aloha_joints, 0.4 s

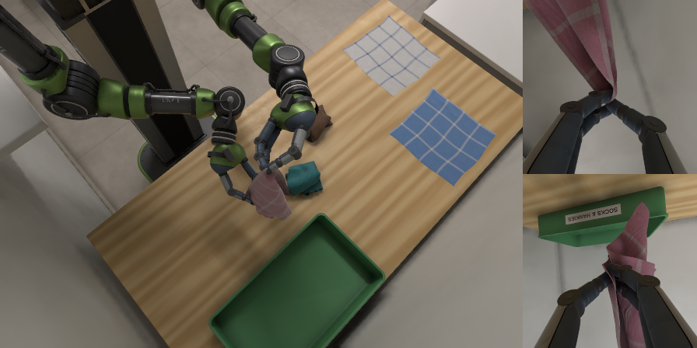R joints -50 -1 83 -73 -99 -3, 511 -42 991, 93 -16 -34, 17 99 0, 0, tips 0 -3 146, 12 4 148, -12 5 147. L joints -9 -10 112 99 -22 151, 533 -13 1200, 38 -92 -7, 83 31 47, 0, tips 0 3 143, 12 -2 147, -12 -2 146. Torso joints 784. Base. Camera 675 -167 1750, -24 23 -94, 68 74 1
[-0.160, -0.181, 1.957, 1.735, -0.387, 2.638, 0.00, 0.000, 0.003, 0.143, 0.012, -0.002, 0.147, -0.012, -0.002, 0.146, -0.880, -0.012, 1.449, -1.277, -1.732, -0.044, 0.00, 0.000, -0.003, 0.146, 0.012, 0.004, 0.148, -0.012, 0.005, 0.147, 0.784, 0.000, 0.000, 0.000]

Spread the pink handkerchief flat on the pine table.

[-0.161, -0.181, 1.957, 1.736, -0.386, 2.637, 0.00, 0.000, -0.017, 0.131, 0.012, 0.018, 0.135, -0.012, 0.016, 0.135, -0.880, -0.012, 1.449, -1.277, -1.732, -0.043, 0.00, 0.000, 0.023, 0.129, 0.012, -0.019, 0.135, -0.012, -0.015, 0.136, 0.784, 0.000, 0.000, 0.000]
